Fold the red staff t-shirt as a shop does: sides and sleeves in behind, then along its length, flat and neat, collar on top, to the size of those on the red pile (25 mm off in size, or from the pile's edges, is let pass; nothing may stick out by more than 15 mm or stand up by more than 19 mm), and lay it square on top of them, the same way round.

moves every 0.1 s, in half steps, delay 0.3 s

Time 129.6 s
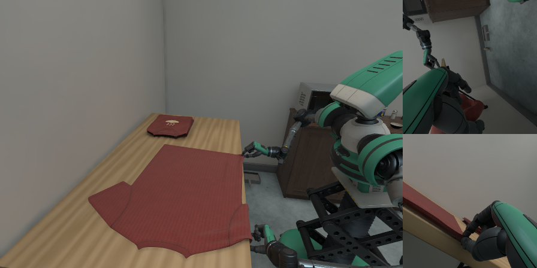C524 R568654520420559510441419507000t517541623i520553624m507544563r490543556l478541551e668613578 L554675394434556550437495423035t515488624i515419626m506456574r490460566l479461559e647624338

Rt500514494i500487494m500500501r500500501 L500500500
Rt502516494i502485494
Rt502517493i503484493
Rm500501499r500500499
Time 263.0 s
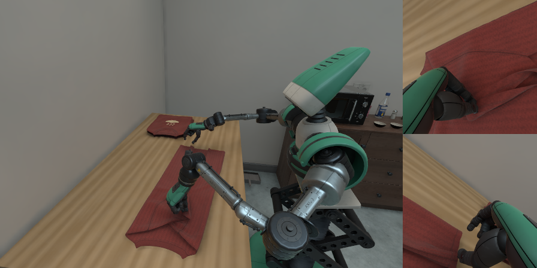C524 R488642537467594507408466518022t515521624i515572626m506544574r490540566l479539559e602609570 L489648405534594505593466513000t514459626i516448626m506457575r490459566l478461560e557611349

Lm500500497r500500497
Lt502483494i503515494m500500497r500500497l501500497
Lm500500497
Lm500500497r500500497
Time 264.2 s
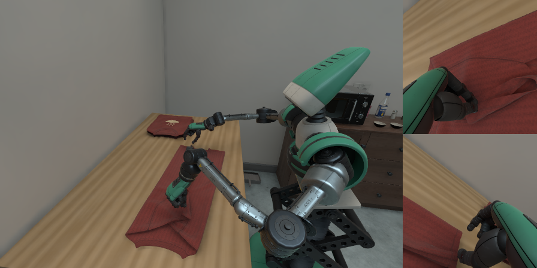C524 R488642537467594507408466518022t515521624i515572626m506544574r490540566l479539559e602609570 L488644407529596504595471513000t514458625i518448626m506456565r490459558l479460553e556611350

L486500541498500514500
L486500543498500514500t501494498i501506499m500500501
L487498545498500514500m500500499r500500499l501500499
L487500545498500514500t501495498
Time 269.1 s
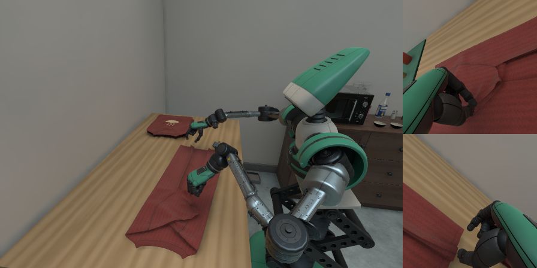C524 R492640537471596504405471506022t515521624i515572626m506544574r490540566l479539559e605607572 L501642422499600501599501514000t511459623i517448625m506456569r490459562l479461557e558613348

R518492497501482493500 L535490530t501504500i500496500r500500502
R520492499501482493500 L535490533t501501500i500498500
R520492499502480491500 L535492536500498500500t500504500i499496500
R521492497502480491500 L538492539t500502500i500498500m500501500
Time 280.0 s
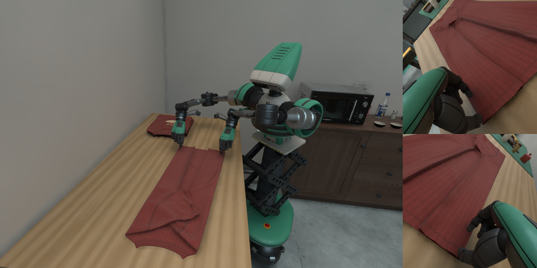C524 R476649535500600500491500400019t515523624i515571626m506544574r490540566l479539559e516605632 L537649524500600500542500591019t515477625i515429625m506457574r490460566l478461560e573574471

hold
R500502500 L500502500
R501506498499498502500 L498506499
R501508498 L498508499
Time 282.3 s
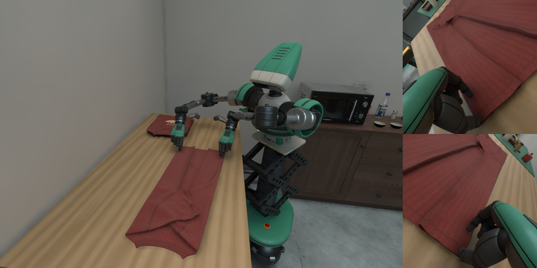C524 R476653535500600500492500400019t515523624i515570626m506544574r490540566l479539559e516606632 L536653524500600500542500591018t515477625i515430625m506457574r490460566l478461560e573576471

hold
L500504500t500500501i500499500
hold
Rt499499501
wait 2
Rt500502500i500498500 Lt500499500
R498506499t501507499i501493499m500500499r500500499l500500499 L498504499t501494499i501505499m500500499
Rt501512497i502489497m500500497r500500497l500500498 L498504496t501489498i501511498m500500497r500500497l501500497
R498506496t501516496i502485496l501500497 Lt501485497i502514497
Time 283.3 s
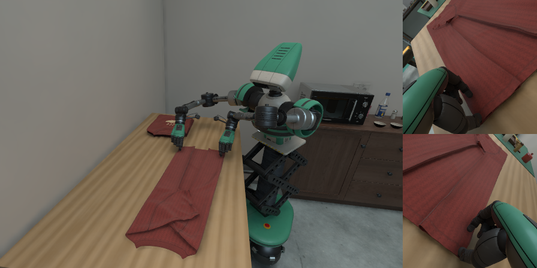C524 R476653535500600500492500400018t515524625i515570625m506544574r490540566l479539559e516606632 L536653524499600500542500591018t515476624i515430625m506457574r490460566l478461560e573576471

Rm500500497r500500497 L498504496t501488497m500500497
R501504496m500500497r500500497l501501497 L498502496t500491498i501509498m500500497r500500497l501499497
R501502496t500505499i500496499m500500497r500500497 L498502496t500494499m500500497
R501504496i500496499m500500497r500500497l500500498 L498502496t500495499i500506499m500500497r500500497
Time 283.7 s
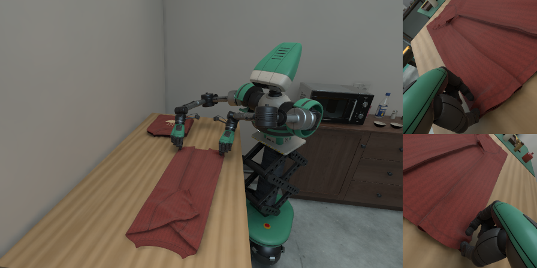C524 R475654534500600500492500400001t516535622i517558623m506544571r490540564l479539557e516606632 L536653523500600500542500591003t516466622i516439623m506457571r490460563l479461557e573576471

R500504494t501505499i501496499m500500497r500500497l500500498 L498504496t500494499i500506499m500500497r500500497l500500498
R500504494t501505499i501495499m500500497l500500498 L498504496t500494498i501507498m500500497l500500498
R500506494t501506498i501495499m500500497r500501497l500501498 L498504496t500493498i501507498m500500497r500499497l500500498
Rm500500497 L498504496t500492498i501507498l500499498
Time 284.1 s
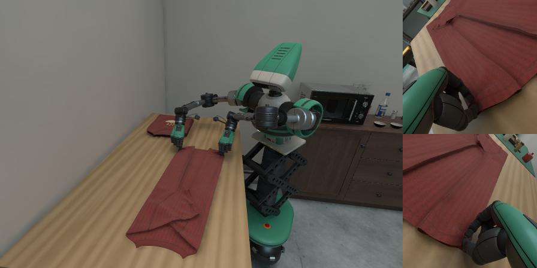C524 R476654534500600500492500400000t516539622i517555622m507544568r490540560l479540554e515606631 L536653522500600500542500591000t516462622i516443623m506457568r490460560l479460555e573576470

R498506496t500507498i500494498m500501498l500501499 L498504496m500499498
R498506496m500501498r500501499l500501499 L497504495i501508498r499499499
R500506494 Lt501491497l500499499
Ri501494498r499502499 L498504493m500499499r499499499
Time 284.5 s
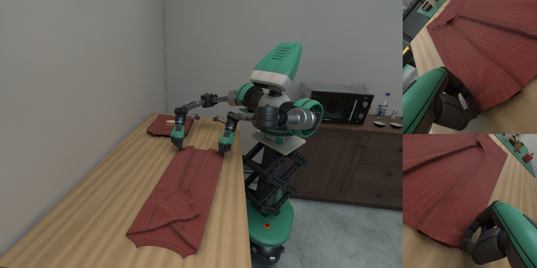C524 R476654533500600500492499400000t516539622i517555623m507544564r490540557l479541552e515606631 L536653522499600500542500591000t516461622i516444623m507457564r491459557l479460552e574576470

R498506496 L498506493i502509497r500498499
R498506496t501508498
R500506494i501493498r500501499 L498504496
L498504496
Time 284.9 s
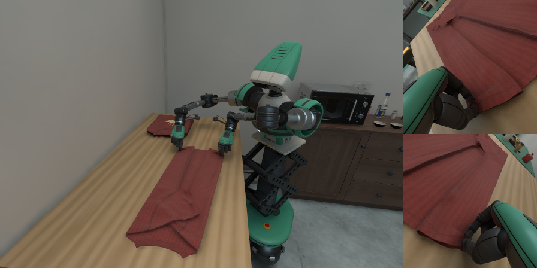C524 R475654532499600500492500400000t516539622i517555623m507545563r490542556l478542551e515607630 L535653521499600500542500591000t516461623i516445624m507455563r490458556l478459551e574576470

Lt500490497
hold
Rt500509497i501492497
Rt501509497
hold
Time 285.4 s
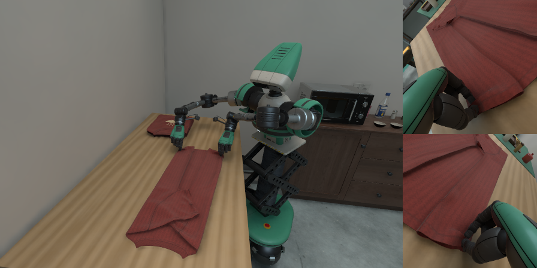C524 R475654532499600500492500400000t516539623i517554623m507545562r490543556l478542551e515607629 L535653521499600500542500591000t516461623i517445624m507455563r490457556l478458551e574576469

Lt500490497
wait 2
R500498497 L498496496i501510496
R498490496497500500500 L498488493497500500500t500489496
R498482493 L498482493
R498474493494500500500 L500476494496500502500
R499468492 L500472494496500502500
R499468492494500500500 L498470490495500503500
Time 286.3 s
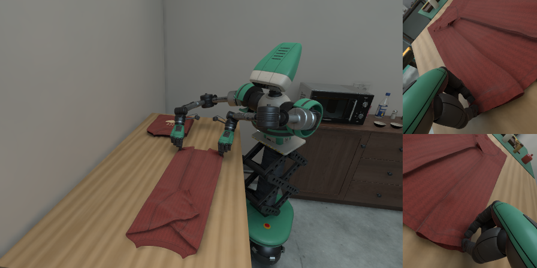C524 R475653531499600499492499400000t516539623i517554623m507545562r490543556l478542551e515607629 L535652520499600499542501591000t516461623i517445624m507455563r490457556l478458551e574576469

R498470490 L498470487496500502500
R498470487494502500500 L498470487494500500500
R496470486 L498472487494500500500
R496472486494500500500 L498474487495502503500
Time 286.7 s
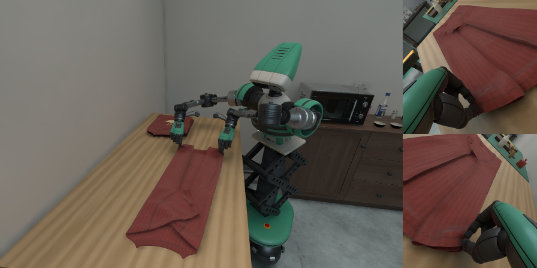C524 R475647529499600495492495400000t516539623i516555623m507545562r490543556l478542551e514606629 L534646518498600496542504591000t515461623i516445624m507455563r490457556l478458551e575573468

R496474486 L499476486496502502500e511478494
R499478486496500499500 L499478486496500502500
R501482487 L498482487
R499486489497500500500 L498486490497500500500
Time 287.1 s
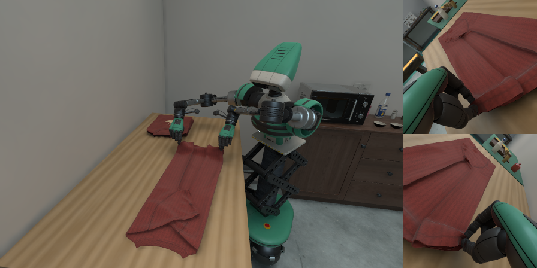C524 R474641526499600492492492401000t516539623i516555623m507545562r490543556l478542551e513605628 L534640515496600493543508590000t515461623i516445624m507455563r490457556l478458551e577570467

L500490494
hold
hold
L500500500
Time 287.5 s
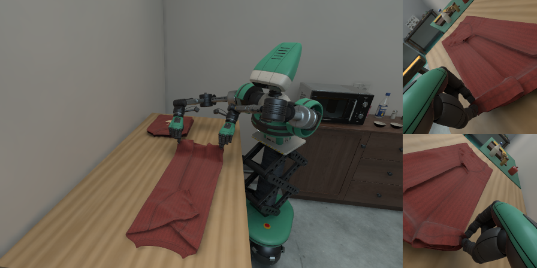C524 R474638524499600490492490401000t516539623i516555623m507545562r490543556l478542551e512605626 L533637513496600491543510590000t515461623i516445624m507455563r490457556l478458551e579567466

R500498500
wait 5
Rt501509497
hold
hold
hold
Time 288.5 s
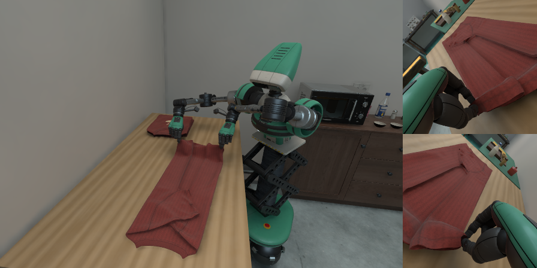C524 R474637524499599490492490401000t516539623i516555624m507545562r490543556l478542551e512605625 L533637513496599491543510590000t515461623i516445624m507455563r490457556l478458551e579566466

hold
hold
hold
hold
hold
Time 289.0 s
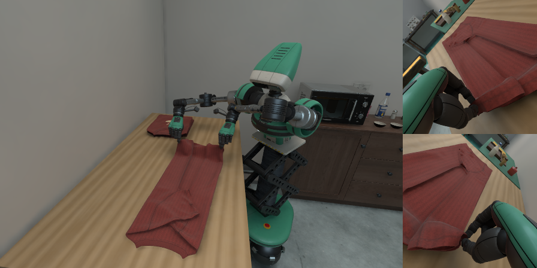C524 R474637524499599490492490401000t515539623i516555624m507545562r490543556l478542551e512605625 L533637513496599491543510590000t515461623i516445624m507455563r490457556l478458551e579566466

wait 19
Re499488504
Re498472509
Re498460511
Re498458509
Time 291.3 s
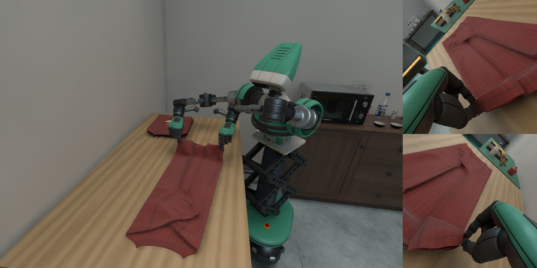C524 R474637524499599490492490401000t515540623i516555624m507545562r490543556l478542551e512605625 L533637513496599491543510590000t515461623i516445624m507455563r490457556l478458551e579566466

Re498458506
Re499458507
Re499458504
Re500460503
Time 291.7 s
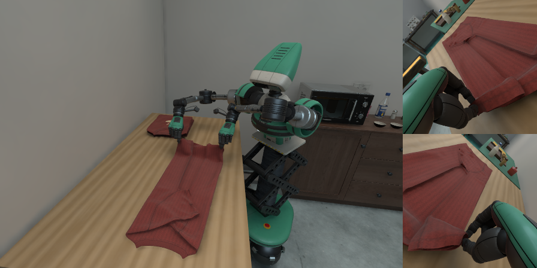C524 R474637524499599490492490401000t515540623i516555624m507545562r490543556l478542551e512598627 L533637513496599491543510590000t515461623i516445624m507455563r490457556l478458551e579566466

Re500460500
R500500503e503458503
Re503458500
R500498500498502499500e503460497
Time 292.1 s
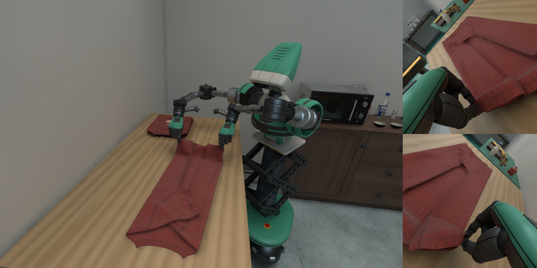C524 R474637523499599490492490401000t515540623i516555624m507545562r490543556l478542551e511589627 L533637513496599491543510590000t515461623i516445624m507455563r490457556l478458551e579566466

Re501462493
R498492496e501470493 L500492494499500502500
R498484490499500502500e499480492 L499484489e510482495
R496474483496500502500 L497474482497502503500e518460500
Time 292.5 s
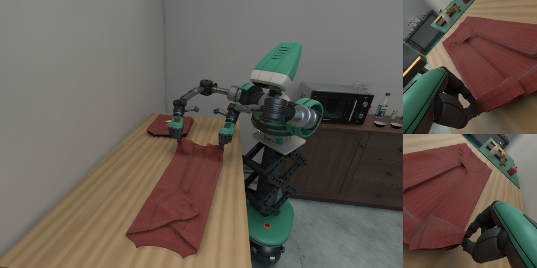C524 R474638524499599490492490401000t515540623i516555624m507545562r490543556l478542551e512581627 L533637513496599491543510590000t515461623i516445624m507455563r490457556l478458551e579566466

R497468479494500500500 L499472480496502502500e520460499
R497466476494500500500 L497468476495502503500e521470492
R495462472494500500500 L497464473495500503500
R494464471494500500500 L497464470495500503500
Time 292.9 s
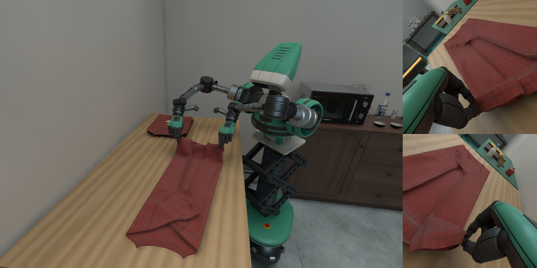C524 R473635522499599488491488401000t515540623i516555624m507545562r490543556l478542551e512576625 L533634510495599490543511590000t515461623i516445624m507455563r490457556l478458551e581562466

R494464471494500500500 L495464469495502503500e526474488
R494460468493500502500 L493460465495502503500e533460492
R493456465493500502500 L495460464495502503500e535458496
R493454462493500502500 L495456464495502503500
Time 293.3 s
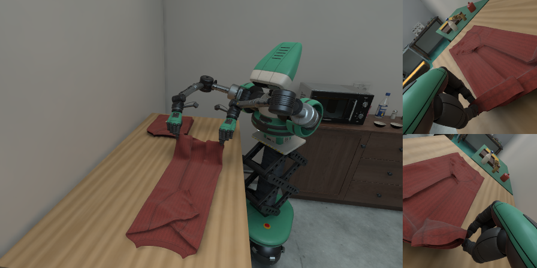C524 R472628516499599484491484402000t515540623i516555624m507545562r490543556l478542551e511575622 L532627505493599486543516589000t515461623i516445624m507455563r490457556l478458551e585557463

R492458461492500501500 L495460461492502503500
R492458458492500501500 L493458459492502503500
R489458458493500502500 L492458458493502505500
R490456457493500502500e496486465 L493458457495500503500
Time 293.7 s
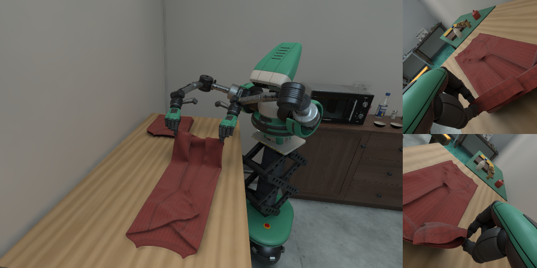C524 R471619509498598480491480402000t515540623i516555624m507545562r490543556l478542551e510573617 L531619497491598482544520587000t516461623i516445624m507455563r490457556l478458551e592550461

R491456455493500502500e497484460 L493460454495500503500
R493458454493500502500e499488462 L493460454495502503500
R493460454493500502500e497492458 L493460454495502503500
R491464452494500500500e498492453 L493462454495500503500
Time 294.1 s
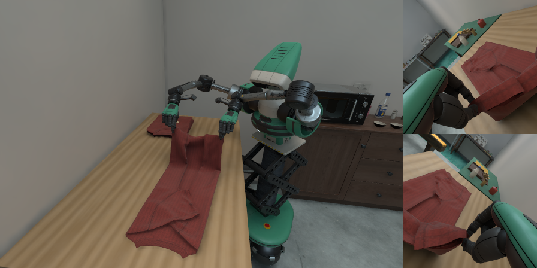C524 R468611500498597475492475404000t515540623i516555624m507545562r490543556l478542551e508571610 L529611488488597478545525586000t516461623i516445624m507455563r490457556l478458551e598548457

R490462451494500500500 L491464452495500503500
R490462451494500500500 L491466452495502503500
R491462452493500502500 L491464452
R491464452 L491468452497500503500e528494490
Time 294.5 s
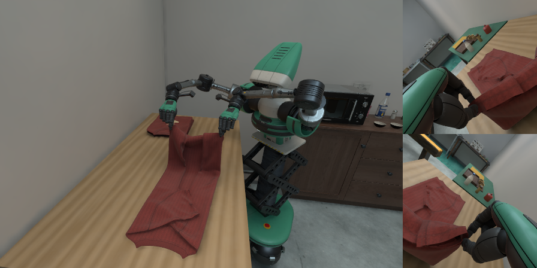C524 R467603490498596471492471405000t515540623i516555624m507545562r490543556l478542551e508569601 L527602479486596474545530584000t516461623i516445624m507455563r490457556l478458551e605546454

R490468454496500502500 L491468455497500503500
R491470455496500502500 L491470455496500502500
R491472455496500502500 L493474457496500502500
R491472455496500502500 L492474458e514514483
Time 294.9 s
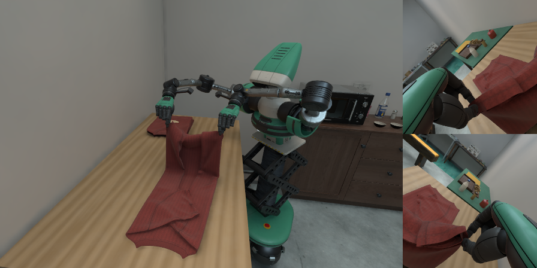C524 R464596480497595467492467406000t515540623i516555624m507545562r490543556l478542551e509568590 L525596469484595472545532583000t516461623i516445624m507455563r490457556l478458551e611546451

R492474458496502502500 L493474459497502503500e514514483
R493476462496502502500 L493478462e513510488
R493478465 L493480465497500503500e514502493
R494482468497500500500 L495484469496500502500
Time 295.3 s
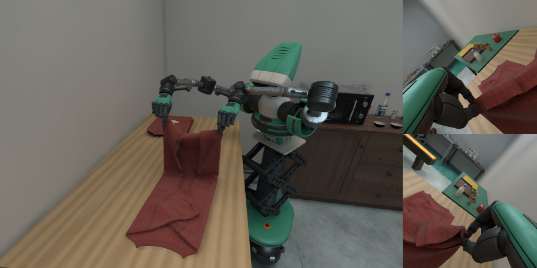C524 R462590471497594465493465407000t515540623i516555624m507545562r490543556l478542551e511568577 L523590459483594469545535582000t516461623i516445624m507455563r490457556l478458551e615547448

R497484470 L494484471
R499490480497500500500e543506429 L497488479499500502500
R502494491e526504461 L499494492
L500498500
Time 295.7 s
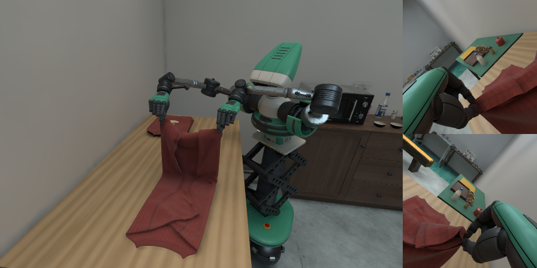C524 R461586463497593463492463407000t515540623i516555624m507545562r490543556l478542551e517568563 L522586452482593468545537581000t516461623i516445624m507455563r490457556l478458551e617548446

hold
hold
hold
hold
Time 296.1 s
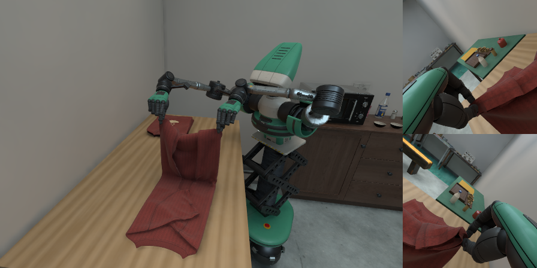C524 R461585461497593462492462408000t515540623i516555624m507545562r490543556l478542551e523569554 L522585449481593467544538581000t516461623i516445624m507455563r490457556l478458551e618548446

hold
hold
hold
hold
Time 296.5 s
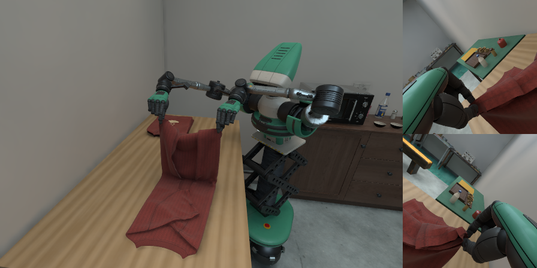C524 R461585461497593462492462408000t515540623i516555624m507545562r490543556l478542551e523569554 L521585449481593467544538581000t516461623i516445624m507455563r490457556l478458551e618548446

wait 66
R496500499496502502500e473500543 L502500501499500502500
R499504502490506502500e443500583 L502502501496502502500
R500510506483508501500 L502504501493502502500
R503498505479508503500 L500500503492504503500
R503508505479508503500 L503504503493504505500
R502506501480506501500 L503504500493502505500
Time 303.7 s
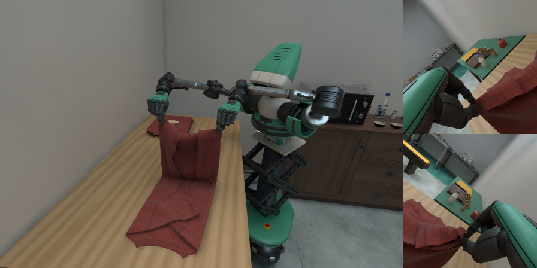C524 R460586460496592460490460409000t515540623i516555624m507545562r490543556l478542551e517569562 L522585449481592466545539581000t516461623i516445624m507455563r490457556l478458551e618549446

R500506500482506503500 L503504500493502505500
R500504500485506502500 L502502501495502503500
R500502503 L502500501
hold
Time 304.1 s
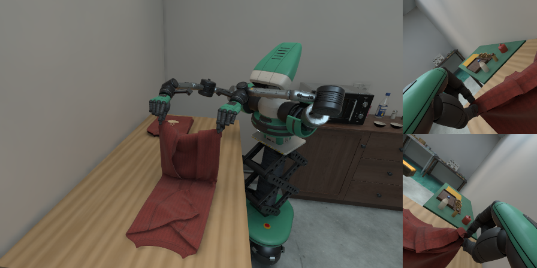C524 R461586461491585448487447416000t515540623i516555624m507545562r490543556l478542551e511572576 L522586449477590462545544578000t516460623i516445624m507455563r490457556l478458551e619549445

hold
hold
hold
hold
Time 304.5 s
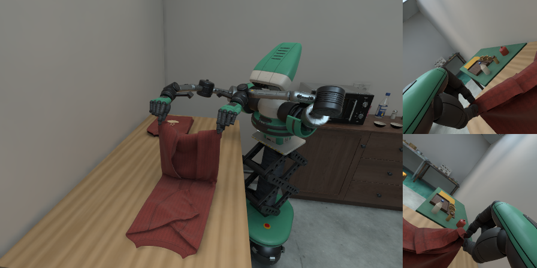C524 R460586461489581442485441420000t515540623i516555624m507545562r490543556l478542551e509573580 L522586449476588460545547576000t516460623i516445624m507455563r490457556l478458551e619549445

R502500504 L502498504 B501500501
R501500508 L501498508 B502501501
R499500513 L499500510 B503502502
R498500517500502500500 L499500513498502499500 B504503503
R501498520e499488528 L501500517 B505504504
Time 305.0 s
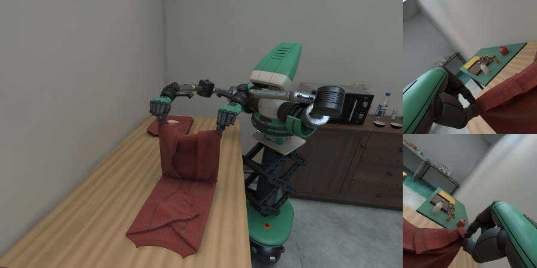C524 R461586461489581442485441420000t515540623i516555624m507545562r490543556l478542551e509573580 L522586449476588460545547576000t516460623i516445624m507455563r490457556l478458551e619549445

R500498524500502500500 L500498521500502500500 B506505504
R501498530500502500500 L499500526500502500500 B507506505
R501500533500502500500 L499500528500502500500 B508506506
R500500537500502500500 L499500531500504500500 B509507507
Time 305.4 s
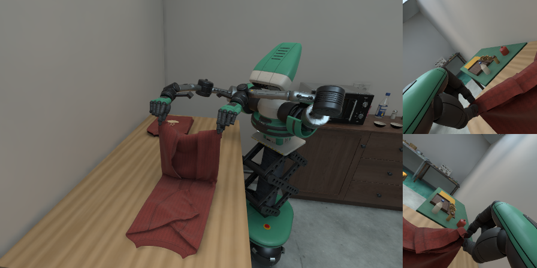C524 R461586461489581442485441420000t515540623i516555624m507545562r490543556l478542551e507572581 L522586449476588460545547576000t516460623i516445624m507455563r490457556l478458551e618549444

R500500540500504500500 L498500533e489488512 B510507507
R500500543 L499498534500504500500 B511508508
R500500545501504498500 L500498537 B512509508
R499500550 L499498541500504500500 B513510509
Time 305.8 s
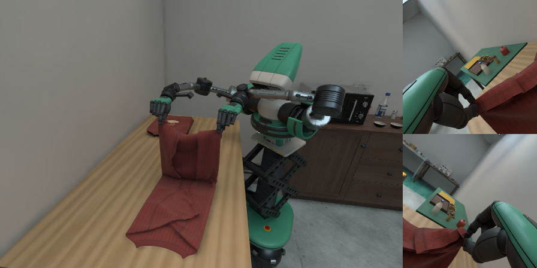C524 R461586461489581442485441421000t515540623i516555624m507545562r490543556l478542551e505571583 L522586450476588460545547576000t516460623i516445624m507455563r490457556l478458551e617548441

R501500551501504498500 L499500541 B513510509
R501500551 L499500544500504500500 B513510510
R501498554500504500500e508492552 L500500545500504500500 B514510510
R501500557e511490555 L500498548500504500500 B514510510
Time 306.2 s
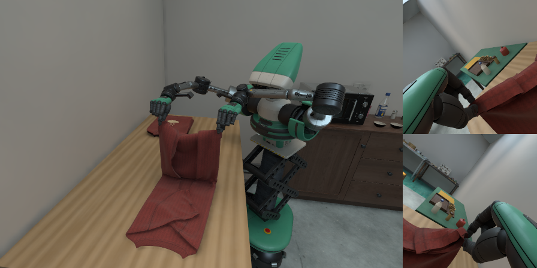C524 R461586461489581442485441421000t515540623i516555624m507545562r490543556l478542551e502569585 L522586449476588460545547576000t516460623i516445624m507455563r490457556l478458551e614545438

R501500557500504500500e509498556 L499498547500504500500 B514510510
R501502557501504498500e509504553 L499500547500504500500 B514511510
R502496555500504500500e511504552 L499498547500504500500 B515511511
R502500555500504500500e512504550 L499500547500504500500e480488523 B515511511
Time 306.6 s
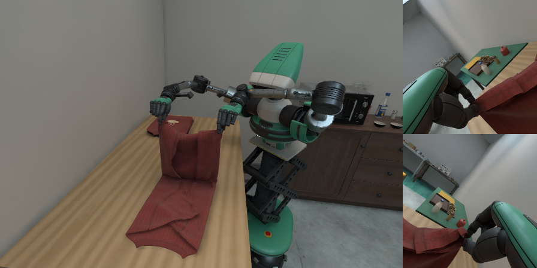C524 R461586461489581442485441421000t515540623i516555624m507545562r490543556l478542551e500568586 L522586449476588460545547576000t516460623i516445624m507455563r490457556l478458551e611544435

R501502554e512508550 L500500545500504500500e480488523 B514510510
R499498555500504500500 L499498547500504500500e482488521 B514510510
R502498555 L499498547500504500500 B513510510
R502500552501504498500 L499498544500504500500 B513510510
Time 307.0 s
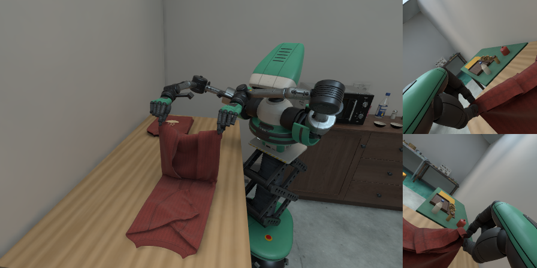C524 R461586460489581442485441421000t515540623i516555624m507545562r490543556l478542551e498569586 L522586449476588460545547576000t516460623i516445624m507455563r490457556l478458551e608542431

R500498548 L498498538501504498500 B512510509
R500498545500502500500 L500500537500504500500 B512509508
R500500543500502500500 L500500537500504500500 B511508508
R501500541500504500500 L500498537 B511507508
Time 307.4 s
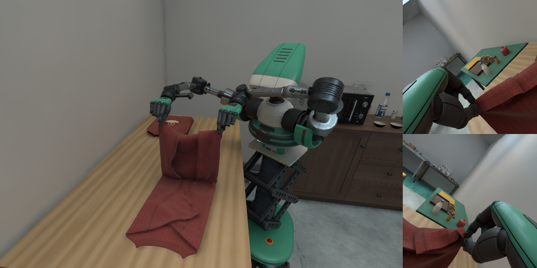C524 R461586461489581442485441421000t515540623i516555624m507545562r490543556l478542551e498571586 L522586449476588460545547576000t516460623i516445624m507455563r490457556l478458551e605540429

R500500540 L499498534500502500500 B510507507
R501500535 L499500528500502500500 B509507506
R502498528501502498500 L499500526500504500500 B508506506
R502498525 L500498521e492494515 B507505505
